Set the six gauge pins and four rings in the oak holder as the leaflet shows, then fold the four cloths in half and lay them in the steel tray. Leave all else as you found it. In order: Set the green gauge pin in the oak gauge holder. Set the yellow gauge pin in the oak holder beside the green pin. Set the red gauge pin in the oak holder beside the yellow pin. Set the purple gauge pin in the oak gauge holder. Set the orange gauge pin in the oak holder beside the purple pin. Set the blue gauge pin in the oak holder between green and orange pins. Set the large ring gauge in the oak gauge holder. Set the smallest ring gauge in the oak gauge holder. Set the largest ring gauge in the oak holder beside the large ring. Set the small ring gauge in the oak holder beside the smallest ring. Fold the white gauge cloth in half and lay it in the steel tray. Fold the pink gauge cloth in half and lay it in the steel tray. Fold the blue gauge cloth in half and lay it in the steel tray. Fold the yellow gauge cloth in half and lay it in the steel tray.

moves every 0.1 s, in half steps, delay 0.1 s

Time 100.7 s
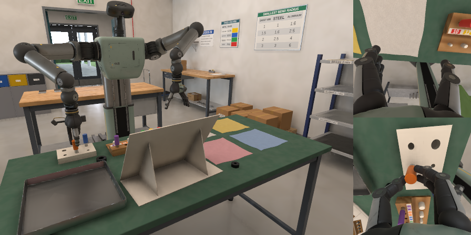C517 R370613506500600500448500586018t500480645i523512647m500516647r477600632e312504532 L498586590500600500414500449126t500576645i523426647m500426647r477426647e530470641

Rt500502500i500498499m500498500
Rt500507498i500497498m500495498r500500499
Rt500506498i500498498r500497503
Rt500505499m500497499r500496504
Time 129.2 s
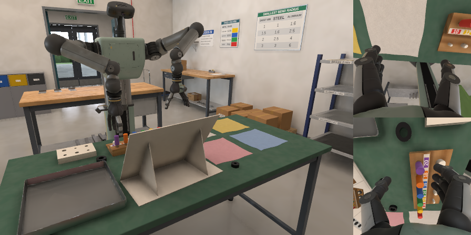C517 R420601512499600499449500586090t500444645i523552647m500552646r477551646e355495522 L498586591500600500414500449126t500576645i523426647m500426647r477426647e530470642

R456502460t500504500i500495500m500495500r500495500e473494501
R456506462i500495500m500496500r500496500
R462510467t500506500i500495500m500495500r500495500
R465516472i500495500m500496500r500495500
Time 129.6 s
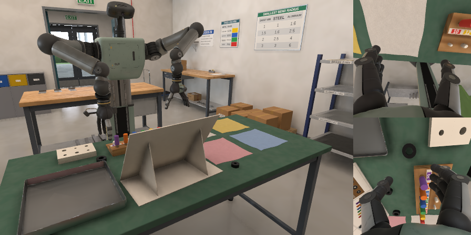C517 R410602503499600499448500586081t500448645i523547646m500546646r477546646e348494522 L498586590500600500414500449126t500576645i523426647m500426647r477426647e530470642

R473520476499500498500t500506500i500495500m500495500r500495500
R481524483i500495500m500495500r500495500
R487526491500500500500t500504500
R493530498t500504500i500498500m500498500
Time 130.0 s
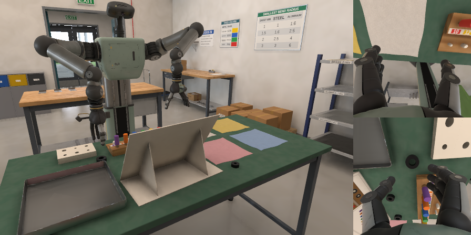C517 R404606497500600500448500586070t500453645i523541646m500541646r477541646e344497522 L498586590500600500414500449126t500576645i523426647m500426647r477426647e530470642

R499530502t500505500
R501530502t500503500i500498500m500498500r500499500
R501526502t500506500i500496500m500497500r500497500
R499524502t500502500i500500501m500500501r500500501
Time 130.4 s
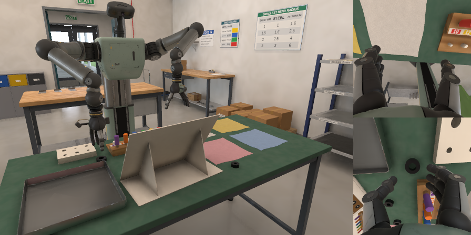C517 R403613496499600500449500586064t500457645i523539646m500539646r477539646e346501521 L498586590500600500414500449126t500576645i523426647m500426647r477426647e530470642

R499520502i500501500m500501500r500501500
R499514502
R499508502
hold
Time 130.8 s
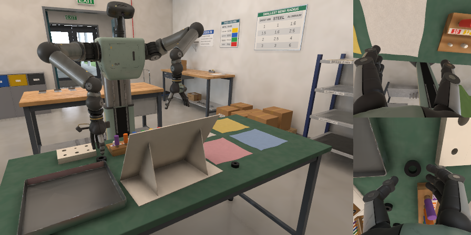C517 R403618496500600500449500586061t500459645i523538647m500539647r477539646e347504521 L498586590500600500414500449126t500576645i523426647m500426647r477426647e530470642

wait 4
R501498502
hold
R501498504
hold
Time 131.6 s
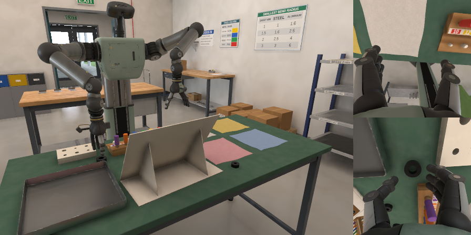C517 R403619496500600500449500586062t500459645i523539647m500539646r477539646e347504521 L498586590500600500414500449126t500576645i523426647m500426647r477426647e530470642

hold
R498500501
R498506501502500499500t500501500
R496512501r500499500
R496516501502500501500r500500501
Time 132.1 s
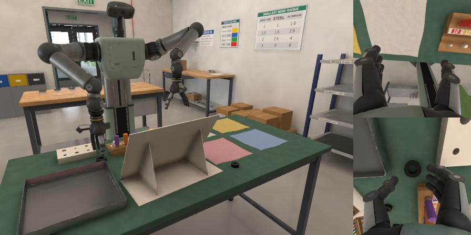C517 R403620496500600500448500586062t500460645i523539647m500539646r477539646e347505521 L498586591500600500414500449126t500576645i523426647m500426647r477426647e530470642

R496520501502500501500i500499500m500499500r500499500
R499524502
R499524502502500499500
R499522502
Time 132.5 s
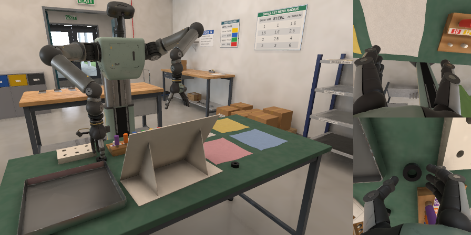C517 R402624496499600502449498586061t500460645i523538647m500538646r477538647e349508521 L498586590500600500414500449126t500576645i523426647m500426647r477426647e530470642

R499520502
R499516502
R499512502
R499508502
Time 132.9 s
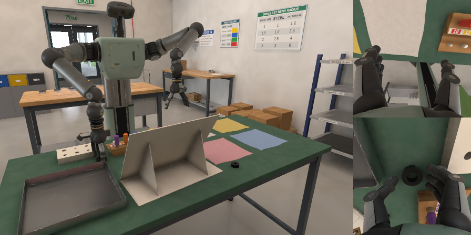C517 R402629496499600503448497586060t500460645i523538647m500538646r477538646e351511521 L498586590500600500414500449126t500576645i523426647m500426647r477426647e530470642

hold
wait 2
Rt500503500i500496500m500497500r500497500
Rt500505500i500495500m500495500r500495500
Ri500495500m500495500
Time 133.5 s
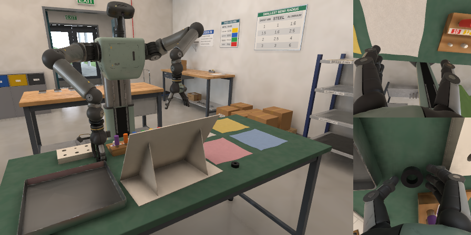C517 R402630496499600503448497586059t500460645i523537647m500538646r477538646e351512521 L498586590500600500414500449126t500576645i523426647m500426647r477426647e530470642

Rt500505500i500495500m500495500r500495500
Rt500505500i500495500m500495500r500495500
Rt500505500i500495500m500495500r500495500
Rt500505500i500495500m500495500r500495500
